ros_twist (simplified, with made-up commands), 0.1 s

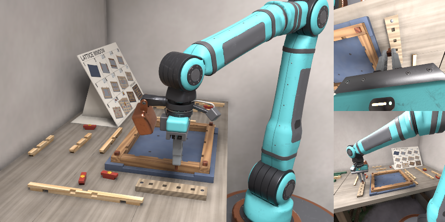R 410 346 886, 0 0 -100, 9 100 0, 13. Camera 398 1089 1264, 5 -95 -32, -100 -7 4

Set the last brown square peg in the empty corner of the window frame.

twist: {linear: {x: 0.077, y: -0.214, z: 0.031}, angular: {x: 0.00, y: 0.00, z: 0.00}}
gripper: {position: 0.000}
